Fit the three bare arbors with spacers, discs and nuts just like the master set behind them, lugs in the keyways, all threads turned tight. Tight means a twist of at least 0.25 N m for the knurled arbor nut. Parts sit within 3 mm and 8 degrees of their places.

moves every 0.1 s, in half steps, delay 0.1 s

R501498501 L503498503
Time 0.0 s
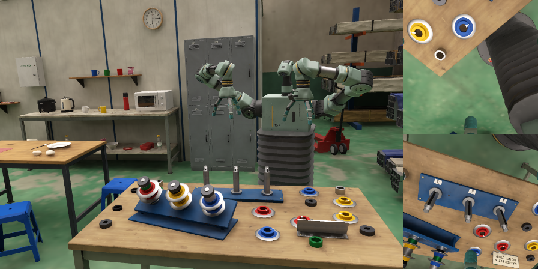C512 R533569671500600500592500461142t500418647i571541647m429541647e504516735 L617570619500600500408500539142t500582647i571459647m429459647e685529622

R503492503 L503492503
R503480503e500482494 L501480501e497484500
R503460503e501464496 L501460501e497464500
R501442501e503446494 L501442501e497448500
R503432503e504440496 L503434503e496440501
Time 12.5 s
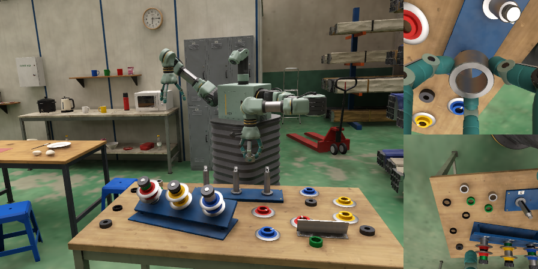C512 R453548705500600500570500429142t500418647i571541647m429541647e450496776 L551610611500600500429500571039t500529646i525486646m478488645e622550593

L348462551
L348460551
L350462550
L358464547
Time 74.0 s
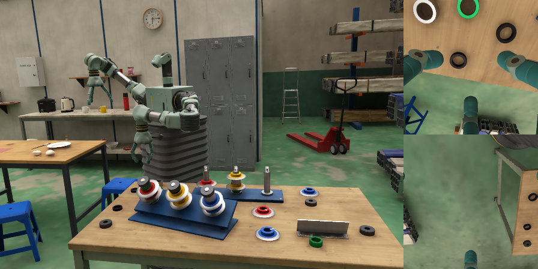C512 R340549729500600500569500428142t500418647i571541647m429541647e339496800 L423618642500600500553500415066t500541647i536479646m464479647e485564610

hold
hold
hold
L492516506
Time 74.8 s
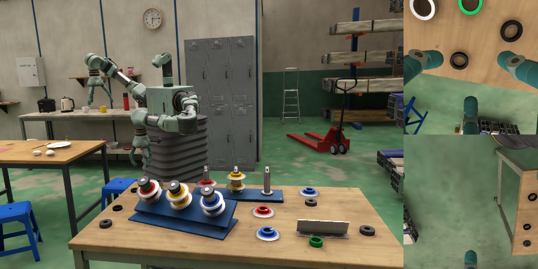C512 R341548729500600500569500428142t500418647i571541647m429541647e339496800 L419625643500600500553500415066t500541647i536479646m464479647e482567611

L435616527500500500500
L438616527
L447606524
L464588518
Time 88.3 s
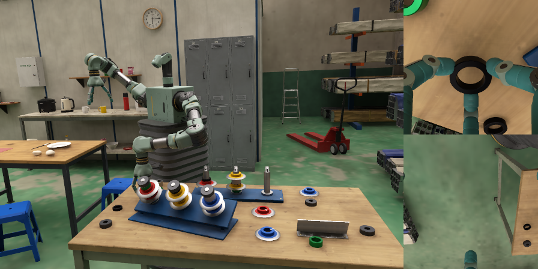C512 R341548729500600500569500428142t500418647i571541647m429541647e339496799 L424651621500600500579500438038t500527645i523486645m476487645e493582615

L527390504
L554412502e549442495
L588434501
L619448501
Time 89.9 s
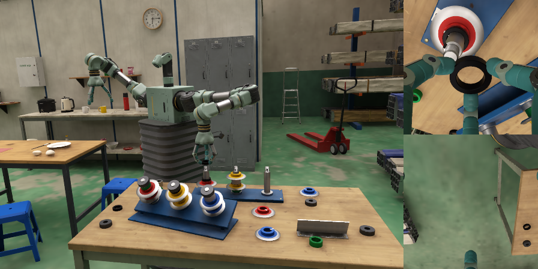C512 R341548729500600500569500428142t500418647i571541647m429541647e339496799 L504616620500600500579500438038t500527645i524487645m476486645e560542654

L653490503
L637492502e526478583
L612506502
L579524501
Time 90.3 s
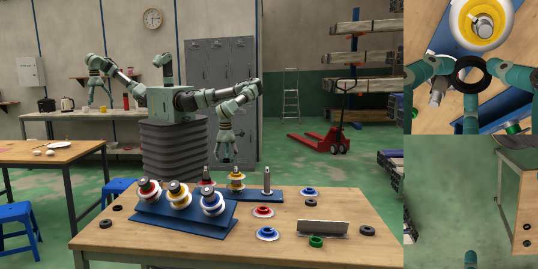C512 R341548729500600500569500428142t500418647i571541647m429541647e339496799 L529615620500600500579500438038t500527645i524487645m476486645e568535673

L551538502
L526542502
L511540503
L503538503
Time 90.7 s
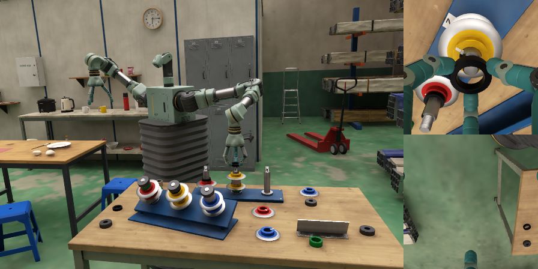C512 R341548729500600500569500428142t500418647i571541647m429541647e339496799 L537622620500600500579500438038t500527645i524487645m476486645e569536677

L500530503
L500518503
hold
hold
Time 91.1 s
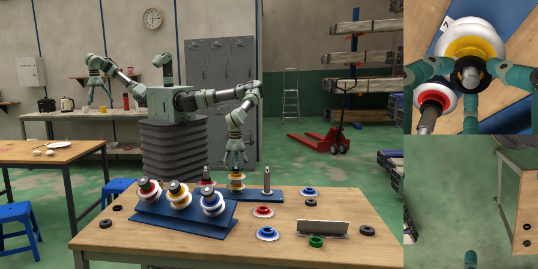C512 R341548729500600500569500428142t500418647i571541647m429541647e339496799 L537627620500600500579500438038t500527645i524487645m476486645e569538675

hold
hold
hold
L499496504
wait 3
L500502503
L499508501
L499512501
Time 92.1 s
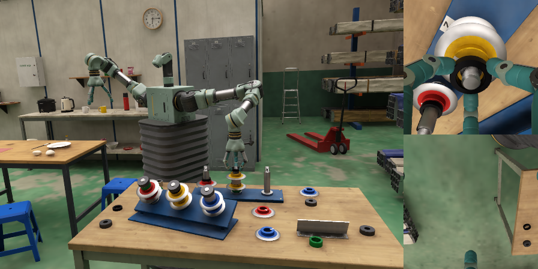C512 R341548729500600500569500428142t500418647i571541647m429541647e339496799 L537627620500600500579500438038t500527645i524487645m476486645e569539675

L499514501t500481492i477514488m523514488
L500510503t500493498i492505497m508505497
L500506503t500501500i501500500m499500500
Lt500502500i502499500m498499500
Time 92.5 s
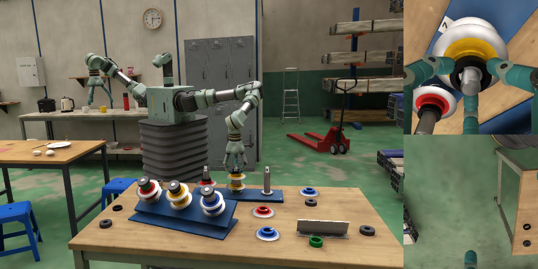C512 R341548729500600500569500428142t500418647i571541647m429541647e339496799 L537630620500600500579500438039t500527645i524487645m476486645e569540674

Lt500503500i502499500m498498500
Lt500504500i503498500m497498500
Lt500510501i509495501m492495501
hold
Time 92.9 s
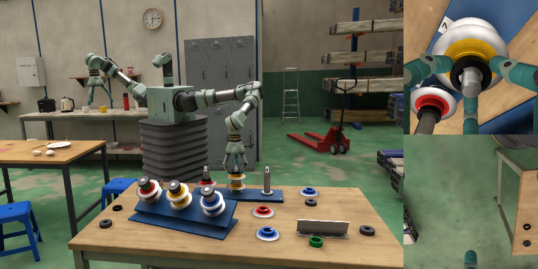C512 R341548729500600500569500428142t500418647i571541647m429541647e339496799 L537630620500600500579500438047t500532646i527485645m472484645e569540674

Lt500507501i507496501m494496501
hold
L500484503m498499500
L500460503t500501500i501499500
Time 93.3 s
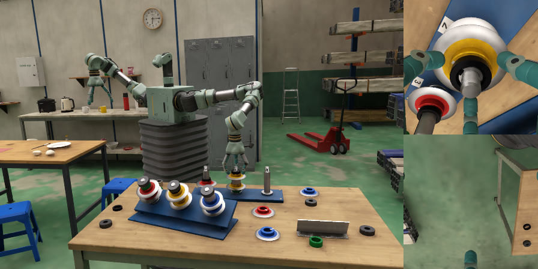C512 R341548729500600500569500428142t500418647i571541647m429541647e339496799 L537630620500600500579500438064t500540647i535480646m466480646e569540674

L496436501e502478516
L490418502e500472517
L470422499e496478501
L443442495
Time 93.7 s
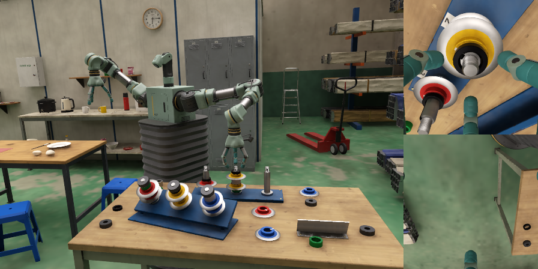C512 R341548729500600500569500428142t500418647i571541647m429541647e339495799 L536620619500600500579500438065t500541647i535480646m465480646e569537676

L409466488
L379486481
L358498477
L345502476
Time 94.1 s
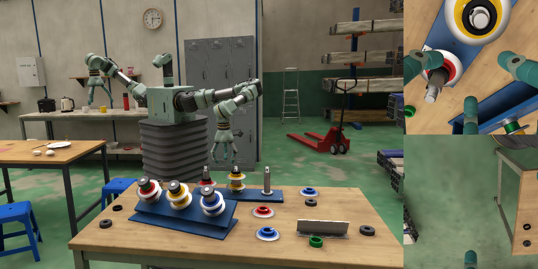C512 R341548729500600500569500428142t500418647i571541647m429541647e339496799 L521615617500600500579500438065t500541647i535480646m465480646e567536669

L340504476
L337502476
L338502478
L337502476
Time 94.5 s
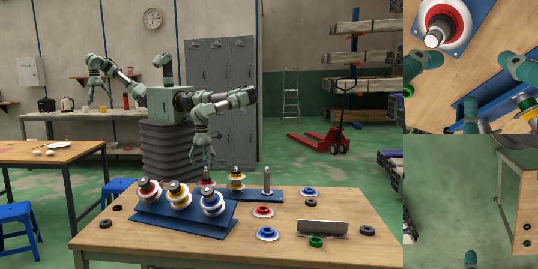C512 R341548729500600500569500428142t500418647i571541647m429541647e339496799 L495616612501600500579499438065t500541647i535480646m465480646e557542649

L337502476
L337504476e366572388
L337502476e357562401
L337502476
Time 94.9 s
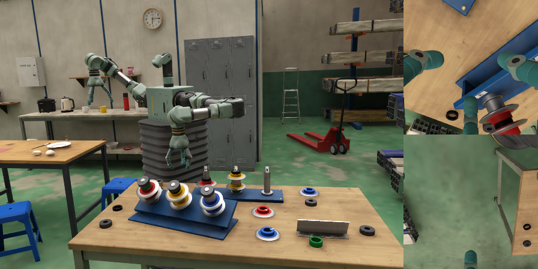C512 R341548729500600500569500428142t500418647i571541647m429541647e339496799 L468617608500600500579500438065t500541647i536480646m465480646e538554629

L337502476
L338502478
L341508478
L348516479
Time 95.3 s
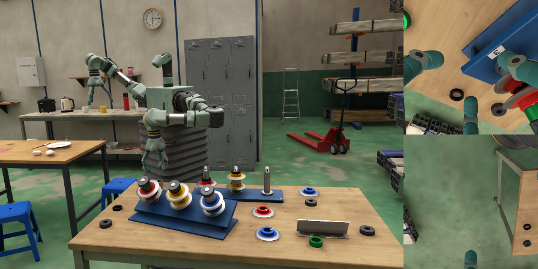C512 R341548729500600500569500428142t500418647i571541647m429541647e339496799 L441618603500600500579500438065t500541647i535480646m465480646e513562615

L358540480
L371568481
L382596484
L391612484
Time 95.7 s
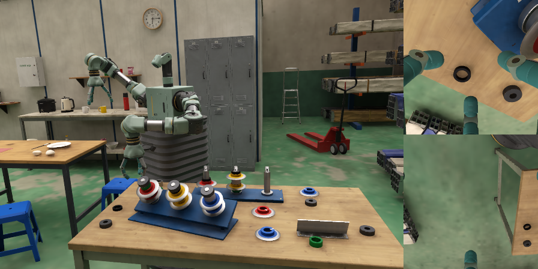C512 R341548729500600500569500428142t500418647i571541647m429541647e339496800 L417626600501600500579500438065t500541647i535480646m465480646e489568611

L398618485
L408616486
L426604490
L449586492
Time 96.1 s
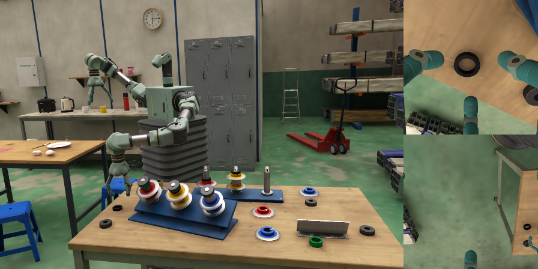C512 R341548729500600500569500428142t500418647i571541647m429541647e339496800 L400645597501600501579500438065t500541647i535480646m465480646e470578614

L472560495
hold
L497512500
L501502501
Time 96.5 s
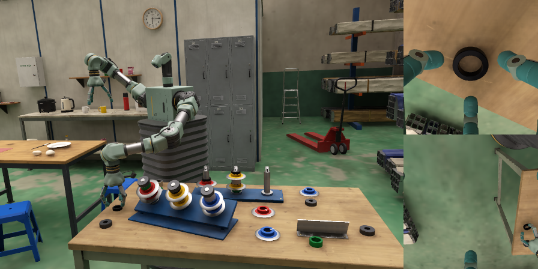C512 R340548729500600500569500428142t500418647i571541647m429541647e339496800 L394655596500600500579500438065t500541647i535480646m465480646e461584618

hold
hold
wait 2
L504496501
L506496500
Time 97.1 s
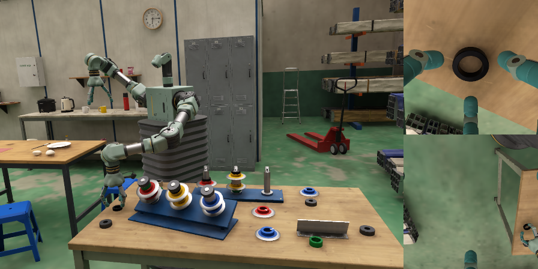C512 R340548729500600500569500428142t500418647i571541647m429541647e339496800 L394655596500600500579500438065t500541647i535480646m465480646e461585618

hold
L503498500
hold
hold
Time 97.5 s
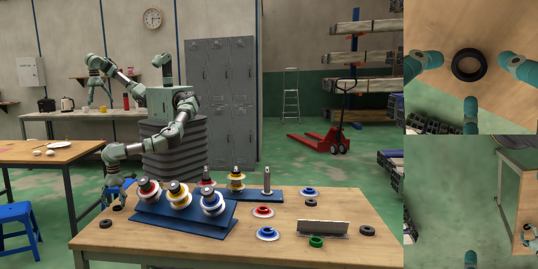C512 R341548729500600500569500428142t500418647i571541647m429541647e339496800 L395655596500600500579500438065t500541647i536480646m465480646e461585618

hold
L501508504
L501518504
L501526504
L501526504t500496500i496502500m503502500
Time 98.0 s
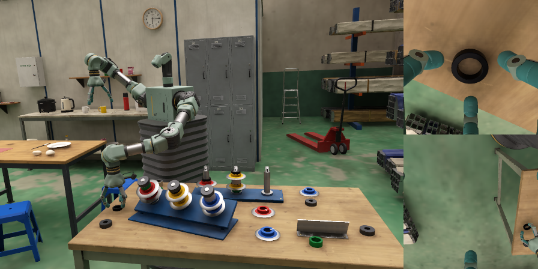C512 R341548729500600500569500428142t500418647i571541647m429541647e339496800 L395656596500600500579500438065t500541647i535480646m465480646e461586618

L503520503t500488500i490506500m510506500
L503514503t500488500i490506500
L501506501t500489500i490506500m510506500
Lt500496499i495503499m505503499
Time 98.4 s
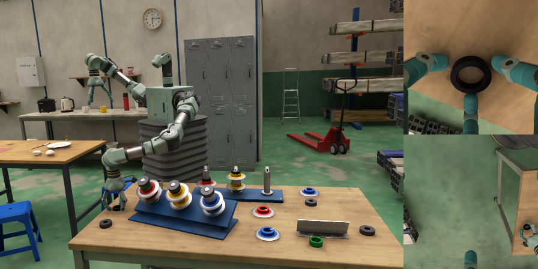C512 R341548729500600500569500428142t500418647i571541647m429541647e339496800 L395660596500600500579500438049t500532647i529484647m471484646e460588619

Lt500488496i484509494m516509494
Lt500479490i473515485m527515485
Lt500475488i470517482m531517482
Li471516483m529517483
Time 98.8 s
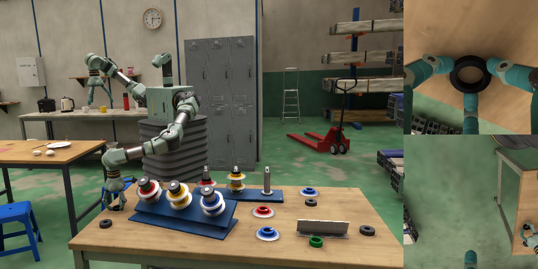C512 R341548729500600500569500428142t500418647i571541647m429541647e339496800 L394661596500600500579500438040t500527646i525487646m475486646e460588620

L503488503i471516483
L506466503i470516482m529518482
L517434503
L535400504
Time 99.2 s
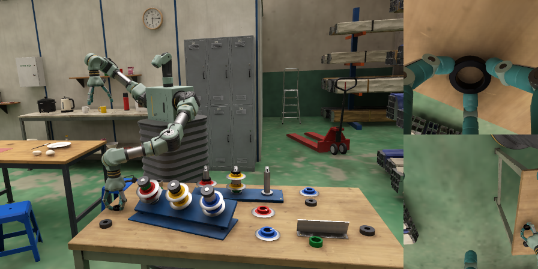C512 R340549729500600500569500428142t500418647i571541647m429541647e339496800 L395660596500600500579500438038t500526645i524487645m476486645e460587619

L560376507
L579362510
L592358511
L601360511
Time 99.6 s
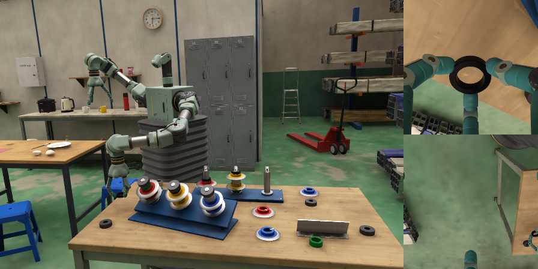C512 R341548729500600500569500428142t500418647i571541647m429541647e339496800 L402642597500600499579500438038t500526645i524487645m476486645e471578614

L611378512
L623406513
L640440516
L656466517
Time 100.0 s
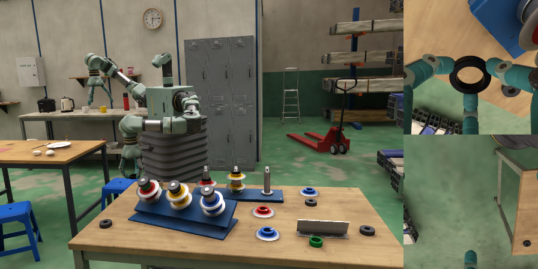C512 R341548729500600500569500428142t500418647i571541647m429541647e339496800 L420621598500600499579500438038t500526645i524487645m476486645e489566611

L667482517
L671490518
L673492519
L673492519
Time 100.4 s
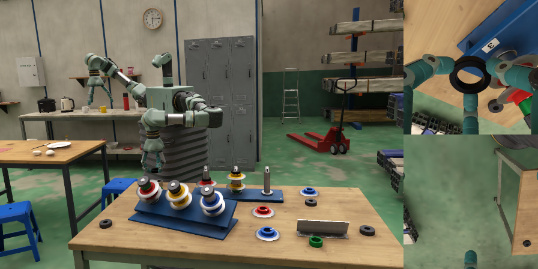C512 R341548729500600500569500428142t500418647i571541647m429541647e339496800 L446617601500600499579500438038t500526645i524487645m476486645e515562616

L673492519
L673492519
L673492519
L673492519
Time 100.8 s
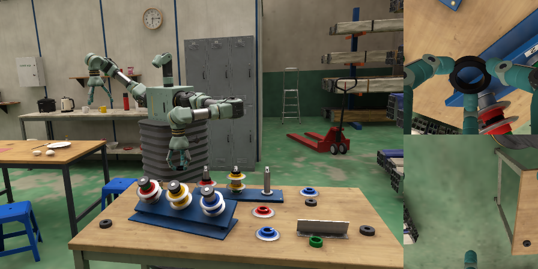C512 R341548729500600500569500428142t500418647i571541647m429541647e339496799 L475617603500600500579500438038t500526645i524487645m476486645e540553630

L673492519e593440614
L670490519e581450614
L670490519m529519482e569458613
L670492519e557458611
